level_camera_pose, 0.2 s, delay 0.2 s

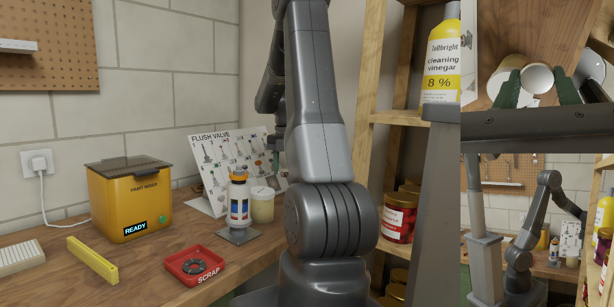R 178 260 906, 1 100 1, 87 0 -49, 42. Base. Camera 417, 0 21 98, 100 0 0
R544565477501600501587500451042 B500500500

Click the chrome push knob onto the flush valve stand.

R523550458500600500599500488034
